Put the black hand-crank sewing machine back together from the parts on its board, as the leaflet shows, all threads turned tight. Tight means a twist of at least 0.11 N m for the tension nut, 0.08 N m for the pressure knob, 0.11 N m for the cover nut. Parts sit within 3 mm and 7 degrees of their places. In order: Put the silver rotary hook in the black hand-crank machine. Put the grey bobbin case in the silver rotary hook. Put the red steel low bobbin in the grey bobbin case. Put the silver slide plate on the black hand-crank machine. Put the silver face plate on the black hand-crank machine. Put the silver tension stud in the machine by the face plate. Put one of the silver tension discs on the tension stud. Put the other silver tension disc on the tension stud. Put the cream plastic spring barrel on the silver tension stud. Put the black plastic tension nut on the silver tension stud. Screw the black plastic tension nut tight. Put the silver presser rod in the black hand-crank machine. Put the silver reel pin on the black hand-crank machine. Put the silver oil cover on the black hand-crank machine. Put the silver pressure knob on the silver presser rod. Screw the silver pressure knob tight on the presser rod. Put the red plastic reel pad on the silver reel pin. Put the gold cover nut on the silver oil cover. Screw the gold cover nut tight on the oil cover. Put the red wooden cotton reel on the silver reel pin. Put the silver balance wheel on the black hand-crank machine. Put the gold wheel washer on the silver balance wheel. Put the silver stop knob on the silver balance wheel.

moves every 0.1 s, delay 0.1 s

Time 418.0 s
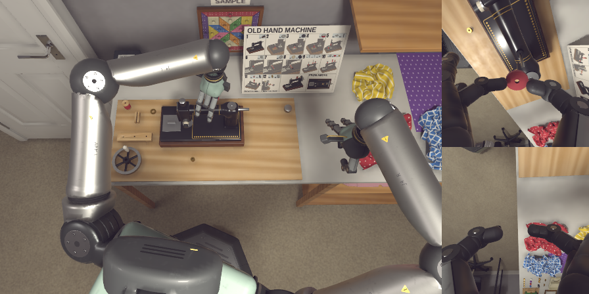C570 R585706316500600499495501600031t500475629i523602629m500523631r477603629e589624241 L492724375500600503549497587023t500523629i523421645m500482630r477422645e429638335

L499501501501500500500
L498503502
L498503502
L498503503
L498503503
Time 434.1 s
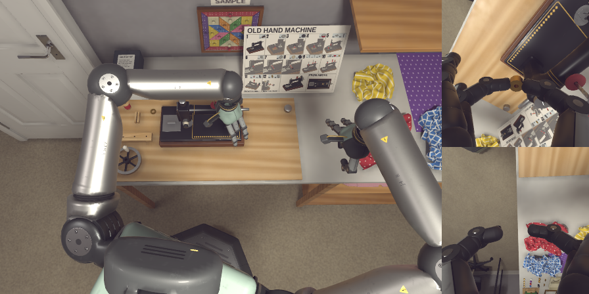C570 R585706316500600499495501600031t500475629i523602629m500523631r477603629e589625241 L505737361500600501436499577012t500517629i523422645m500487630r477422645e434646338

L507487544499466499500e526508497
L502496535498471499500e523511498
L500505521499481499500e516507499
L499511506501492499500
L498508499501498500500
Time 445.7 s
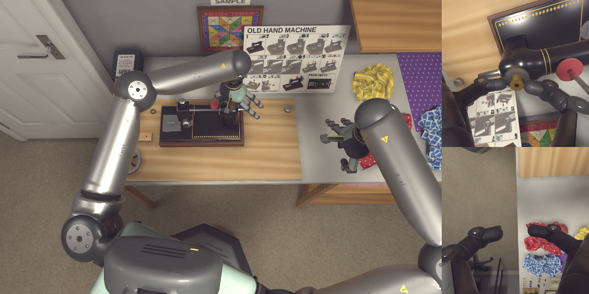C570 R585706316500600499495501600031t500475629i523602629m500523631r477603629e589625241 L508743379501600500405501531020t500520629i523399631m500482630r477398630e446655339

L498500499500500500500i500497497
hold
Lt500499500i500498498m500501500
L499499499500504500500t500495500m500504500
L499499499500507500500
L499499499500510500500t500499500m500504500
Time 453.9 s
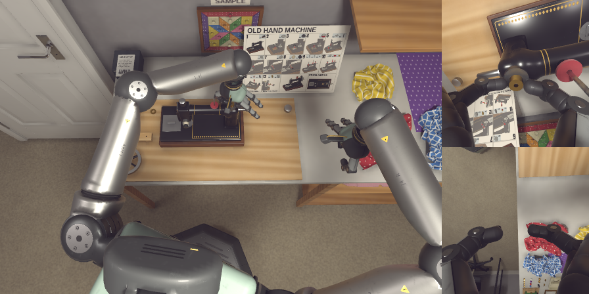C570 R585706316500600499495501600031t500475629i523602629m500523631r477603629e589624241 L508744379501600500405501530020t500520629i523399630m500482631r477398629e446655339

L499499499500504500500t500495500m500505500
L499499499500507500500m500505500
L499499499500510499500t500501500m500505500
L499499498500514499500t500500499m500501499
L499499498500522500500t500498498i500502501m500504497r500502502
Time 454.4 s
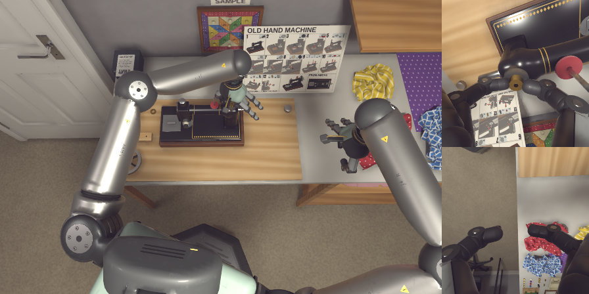C570 R585706316500600499495501600031t500475629i523602629m500523631r477603629e589624241 L508743379501600500408501539014t500518629i523398629m500486631r477397629e446655339

L499500498501530500500t500494497i500506505m500508495r500506505
L499499498501538499500i500506505m500509495
L498499498500544499500t500494497i500506505r500506505
L498499498500547500500i500506505r500506505
L497498498501548500500t500493497i500507505m500509496r500506505e505496497
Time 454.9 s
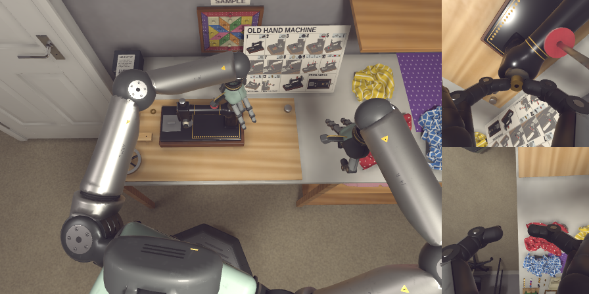C570 R585706316500600499495501600031t500475629i523602629m500523631r477603629e589624241 L508744379501600500447501585012t500517628i523404634m500487630r477403634e447651338

L497499499501547499500i500507504r500507505e502501500
L497499499500547499500i500507504r500506504e501504501
L497499499501548499500i500507504r500503502
L497499499501548500500i500507504r500503502e503502500
L497499499501548500500i500507504r500503502e503505501
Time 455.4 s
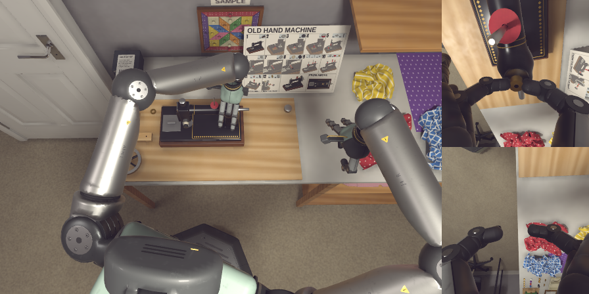C570 R585706316500600499495501600031t500475629i523602629m500523631r477603629e589625241 L508744379501600500533500595012t500517628i523414641m500487630r477411640e447650337

L497499500500544499500
L497499500500527499500i500504502
hold
L498499499501501500500
hold
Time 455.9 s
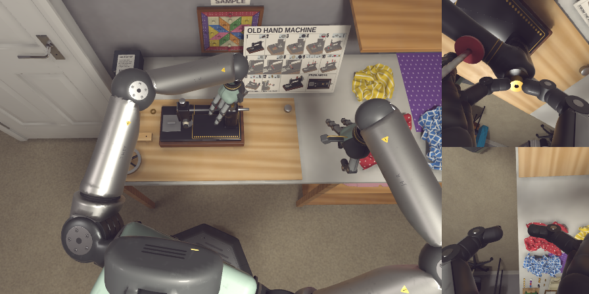C570 R585706316500600499495501600031t500475629i523602629m500523631r477603629e589625241 L508743379501600499581499559012t500517629i523421645m500487630r477414642e447649337

hold
L498499499500496500500t500495498m500507497
L498499499500492500500t500498499m500503499
L498499499500484500500t500501500m500499500
L498499499500476500500
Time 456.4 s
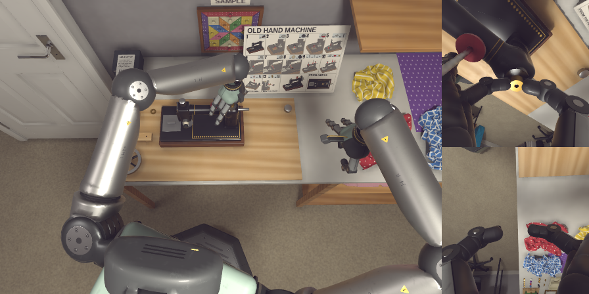C570 R585706316500600499495501600031t500475629i523602629m500523631r477603629e589625241 L508743379501600500577499563012t500517629i523422645m500487631r477414642e447649337

L498499499500463500500t500501500m500499500
L499499499500453500500t500501500m500499500
L500499499499450500500t500503500m500497500
L500499498499449500500t500503499e504509502
L500499499500448500500e505502500
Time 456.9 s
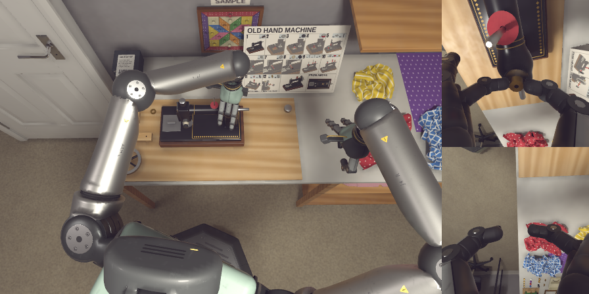C570 R585706316500600499495501600031t500475629i523602629m500523631r477603629e589625241 L507743379501600500518500598017t500519629i523422645m500485631r477414642e446655339

L500499499500448501500t500499500i500491495m500498500r500494496e505502499
L500499499499448501500i500486492r500491494e506501498
L500500499499449500500i500483490r500491494
L500499500500448500500i500487491r500492494e504503500
L499500500500451500500i500489492r500495496e504501499
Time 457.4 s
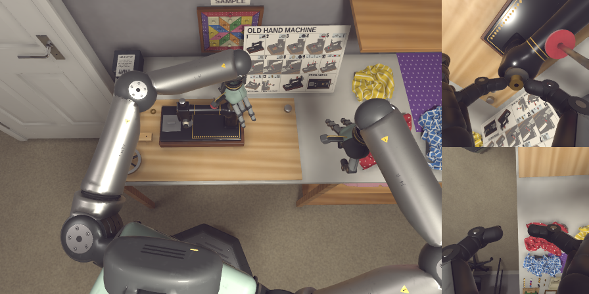C570 R585706316500600499495501600031t500475629i523602629m500523631r477603629e589625241 L508743379501600500429501570020t500520629i523409638m500482631r477407637e446655339

L499498499500470500500i500495496r500496496
L499499498500489500500r500496496
L499499499i500496496
Lr500496496
L499499499500501500500i500498498m500502500r500494494
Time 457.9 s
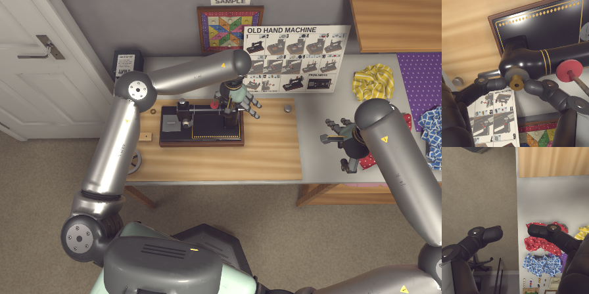C570 R585706316500600499495501600031t500475629i523602629m500523631r477603629e589625241 L508743379501600500405501530020t500520629i523400631m500482631r477404635e446655339

L498500499500504500500m500505500
L498500499500507500500m500505500
L498500499500510500500m500505500
L499499498500514500500t500499500m500501499
L498499498500521500500t500497499i500502502m500504497r500496497
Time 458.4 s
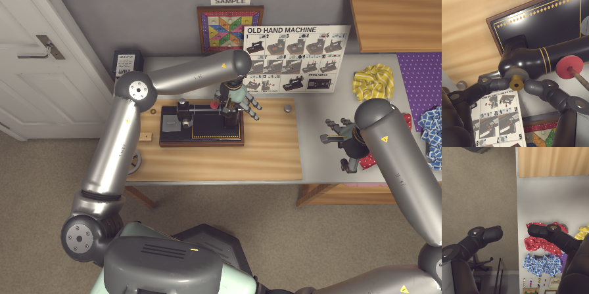C570 R585706316500600499495501600031t500475629i523602629m500523631r477603629e589625241 L508743379501600500408501540016t500520629i523398629m500486631r477402633e447655339

L498499498500530499500t500496498i500506505m500505496r500501500
L498499499501539499500t500496498m500506497r500504503
L497499499501544499500t500496498i500506505m500506497r500506505e505489495
L497499499500546500500t500496498i500506505m500507497r500507505e505494496
L497499499500547500500t500496498i500507505m500508496r500507505e503501499
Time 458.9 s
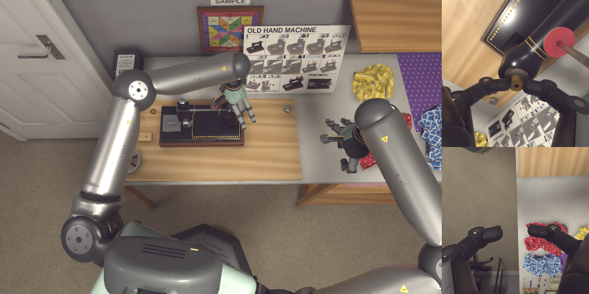C570 R585706316500600499495501600031t500475629i523602629m500523631r477603629e589625241 L508744379501600500447501585013t500518628i523403634m500487629r477404635e447651337

L497499499500548499500i500507505r500506504
L497499499501547499500t500494498i500505504m500510496r500506504e501501500
L497499499501548499500i500506504r500505503
L497499500500548499500i500503502e502503501
L497499500500547500500t500494497i500500499e502506502
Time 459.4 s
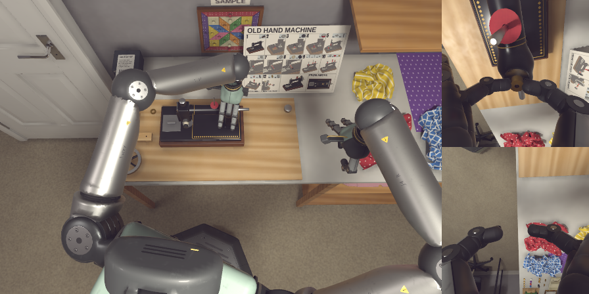C570 R585706316500600499495501600031t500475629i523602629m500523631r477603629e589625241 L508744379501600500533500594012t500517628i523411640m500488630r477414642e447649337

L497500500501545500500r500502501
L497500500501527499500
L498499500500510499500
hold
L498499500500500500500r500502501
